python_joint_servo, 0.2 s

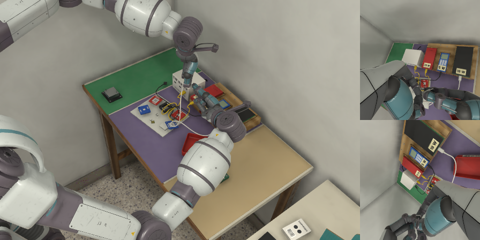R joints 45 20 -22 81 -85 74 -77, 752 7 263, -2 95 32, 18 32 -93, 0, tips 21 47 153, 24 69 155, 9 55 78. L joints 109 24 -108 84 -91 84 -73, 732 37 263, -34 -27 -90, -58 -69 42, 0, tips 24 -48 134, 28 -66 136, 9 -54 85. Torso joints 551. Base. Camera 87 -815 1234, 40 55 -74, 82 -58 1
right.servo_j([0.779, 0.340, -0.389, 1.417, -1.491, 1.283, -1.342])
right.gripper.move(0.000)
right.move_thumb(0.021, 0.047, 0.153)
right.move_index(0.024, 0.069, 0.155)
right.move_middle(0.009, 0.055, 0.078)
left.servo_j([1.897, 0.421, -1.879, 1.471, -1.595, 1.473, -1.272])
left.gripper.move(0.000)
left.move_thumb(0.024, -0.048, 0.134)
left.move_index(0.028, -0.066, 0.136)
left.move_middle(0.009, -0.054, 0.085)
torso.move(0.551)
base.move(0.000, 0.000, 0.000)

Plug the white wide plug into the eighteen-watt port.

right.servo_j([0.779, 0.340, -0.390, 1.418, -1.492, 1.282, -1.340])
right.move_thumb(0.023, 0.064, 0.146)
right.move_index(0.027, 0.052, 0.147)
left.servo_j([1.934, 0.392, -1.935, 1.539, -1.711, 1.493, -1.147])
left.move_thumb(0.024, -0.051, 0.132)
left.move_index(0.028, -0.062, 0.134)
